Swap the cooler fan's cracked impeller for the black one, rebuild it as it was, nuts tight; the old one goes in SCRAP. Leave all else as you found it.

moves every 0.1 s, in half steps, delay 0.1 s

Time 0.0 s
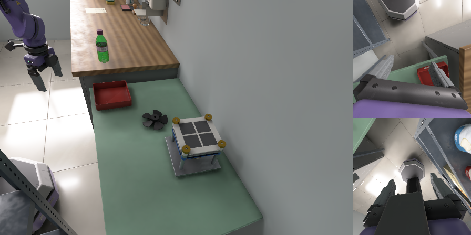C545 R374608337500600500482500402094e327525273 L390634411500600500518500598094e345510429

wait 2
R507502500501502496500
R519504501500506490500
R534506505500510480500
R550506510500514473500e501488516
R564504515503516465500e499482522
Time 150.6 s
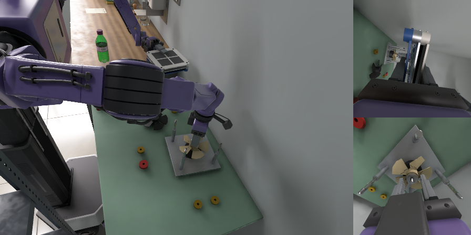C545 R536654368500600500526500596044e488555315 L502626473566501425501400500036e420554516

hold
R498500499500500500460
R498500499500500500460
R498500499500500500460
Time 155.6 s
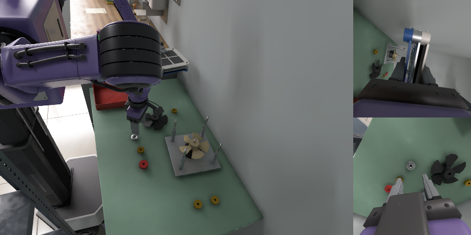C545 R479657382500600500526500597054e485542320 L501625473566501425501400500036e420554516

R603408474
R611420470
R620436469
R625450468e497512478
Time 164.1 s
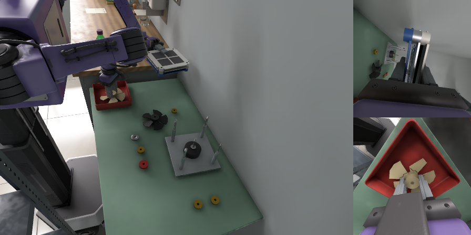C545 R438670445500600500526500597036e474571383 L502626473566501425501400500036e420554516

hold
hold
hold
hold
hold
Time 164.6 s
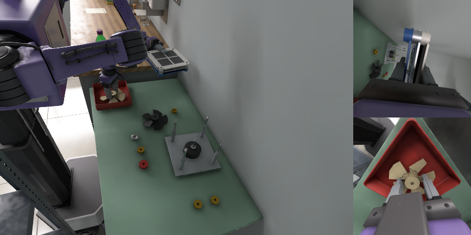C545 R438671445501600500526500597054e474572383 L502625473566501425501400500036e420554516

R502478497e510496490
R512456491e522494474
R538446476e538486451
R565452459e548478431
R592468443e550472422
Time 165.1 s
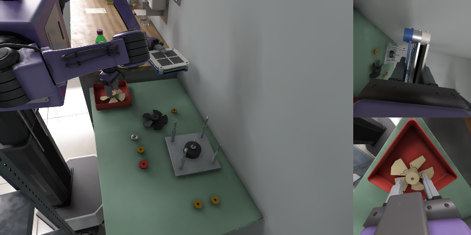C545 R439667444501600500526500597054e477571379 L501626473566501425501400500036e419555516

R606480434e547466416
R612488429e544472410
R613494427e539478407
R613498427e533490408
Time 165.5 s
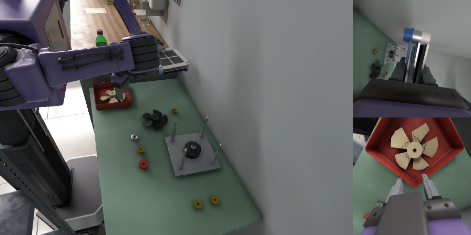C545 R456661434501600501526499597054e485566366 L502626473566501425501400500036e420554516

R613500427e528498409
R613504427e523504408
R609506429
R600508435
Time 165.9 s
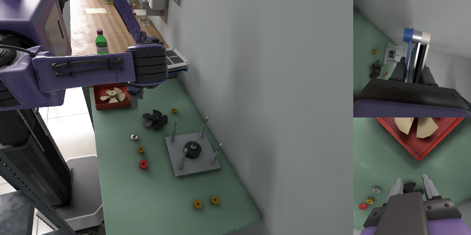C545 R475661422500600501526499597054e490565350 L502626473566501425501400500036e420554516

R589506444
R572506453
R555504466
R534502478
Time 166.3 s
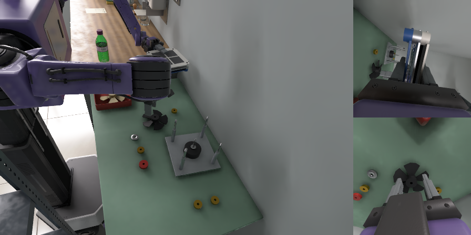C545 R490662413500600501526499597054e492566340 L502626473566501425501400500036e420554516

hold
hold
R500500500
hold
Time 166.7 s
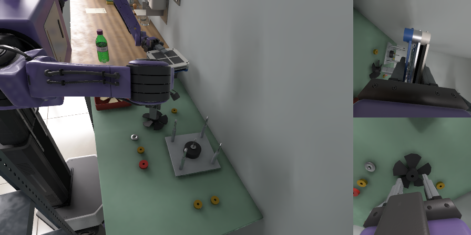C545 R495663410500600500526499597054e492566337 L502626473566501425501400500036e420554516

hold
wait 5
R500518500e500516503
R499536502499500502500e501530506
R497550500
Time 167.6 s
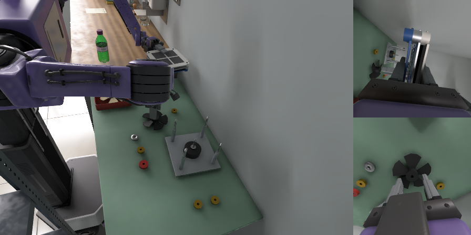C545 R495664410501600500526499597054e492566337 L502626473566501425501400500036e420554516

R497548500
R498534499
hold
hold
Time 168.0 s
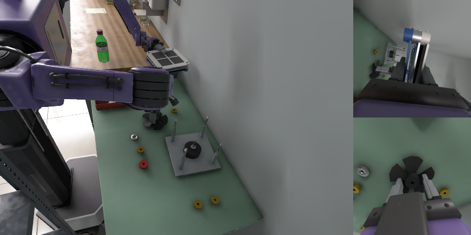C545 R494671410500600500526500597054e492572339 L502626473566501425501400500036e420554516

R500500500500500500460
R500500500500500500460
R500500500500500500460
R500500500500500500490
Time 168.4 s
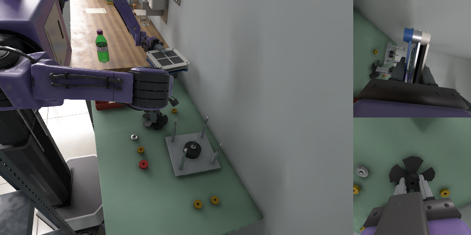C545 R494671410500600500526500597036e492572339 L502625473566501425501400500036e420554516

R498500499500500500490
R498500499500500500490
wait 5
R501476498
R501450498
R505416496
R507392490
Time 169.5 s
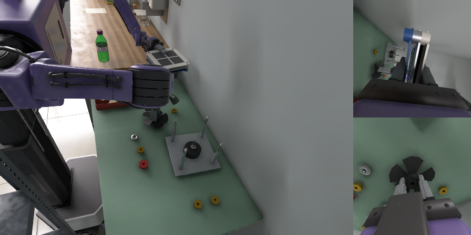C545 R495667410500600500526500597036e492570339 L502626473566501425501400500036e420554516

R516378482e495428456
R523372475e491428448
R534374463e488438442
R543380455e483442438
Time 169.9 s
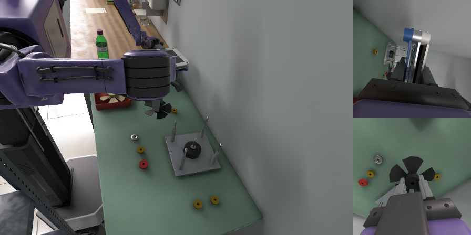C545 R497648407500600500526500597036e491559333 L502625473566501425501400500036e420554516

R554388443e481454434
R563398435
R571412423
R579426416
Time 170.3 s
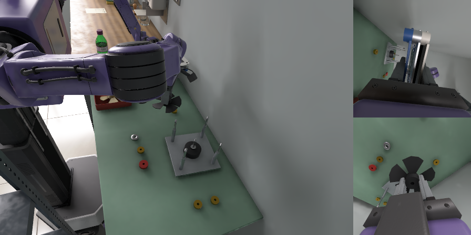C545 R506630398500600500526500597036e489550322 L502626473566501425501400500036e420554516

R586446410
R592466406e483508443
R593492404e488522452
R590516405e492530460
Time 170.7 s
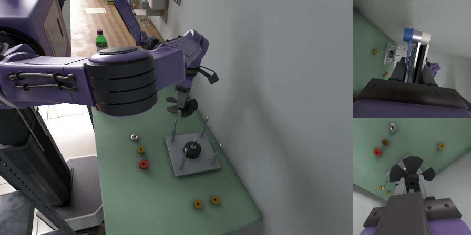C545 R521621384500600500526500597036e485548311 L502626473566501425501400500036e420554516

R581548413e499540472
R569572427
R548588448
R528592469
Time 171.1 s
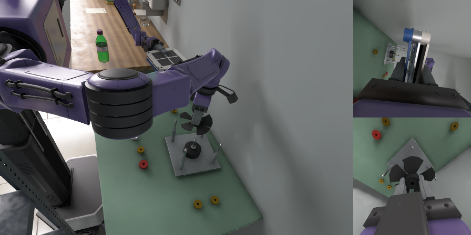C545 R533627372499600500526500597036e484554306 L502626473566501425501400500036e420554516

R512582487
R504566495
R500540500
hold
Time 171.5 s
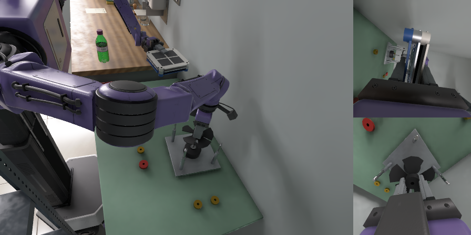C545 R537641368499600500526501597036e486560307 L502626473566501425501400500036e420554516

hold
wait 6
R498502499
R498506499
R498512499
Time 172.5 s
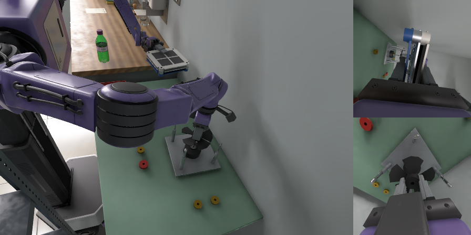C545 R536644368500600500526500597036e486561307 L502626473566501425501400500036e420554516

R498512499
R498512499
R500510500e500512497
R500508500
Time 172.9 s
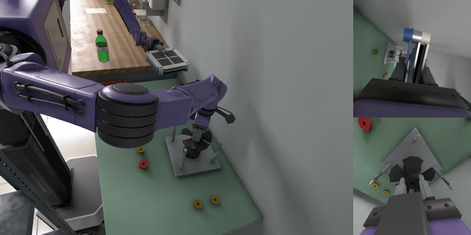C545 R536646368500600500526500597036e486562307 L502626473566501425501400500036e420554516

hold
hold
R498500499
hold
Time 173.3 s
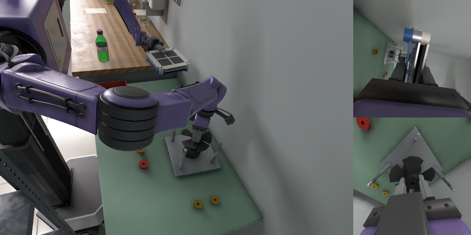C545 R536647368500600500526500597036e486563307 L502626473566501425501400500036e420554516

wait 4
R500516500
R500532500
R498550499
R500554500
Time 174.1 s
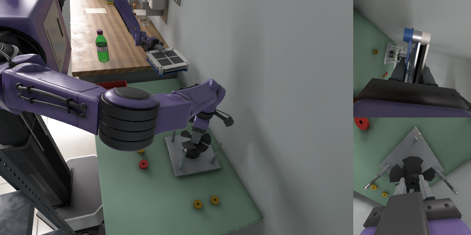C545 R536650368500600500526500597036e487564307 L502626473566501425501400500036e420554516

R498552499
R500544500501500498500
R498528499
R498514499501500498518
